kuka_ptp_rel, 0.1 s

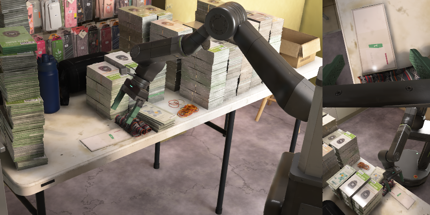R joints -78 65 48 36 57 -82, 148 717 92, -44 33 -84, 61 80 0, 110. Torso joints 437. Camera -1184 51 908, 83 32 -47, 38 -92 5

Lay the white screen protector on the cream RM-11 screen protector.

PTP_REL {A1 0.04, A2 1.13, A3 -1.68, A4 0.31, A5 1.74, A6 -0.90}
